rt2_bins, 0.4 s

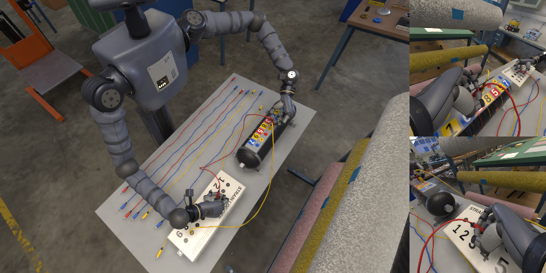R 496 -166 84, -28 70 -65, 93 37 0, 0, tips 19 35 106, 19 56 108, 6 45 63, -10 43 56, -22 42 51. L 512 225 185, -29 -70 -65, -93 38 0, 1, tips 19 -35 106, 21 -56 108, 6 -45 63, -11 -43 56, -22 -42 51. Base. Camera 661 -359 978, -38 37 -85, 78 63 -8

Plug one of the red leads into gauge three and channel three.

0 131 124 129 134 130 128 255 128 128 128 128 128 128 128 128 128 128 128 128 128 128 128 130 133 128 116 132 128 254 128 126 127 128 130 127 128 128 128 128 128 128 128 128 128 128 128 128
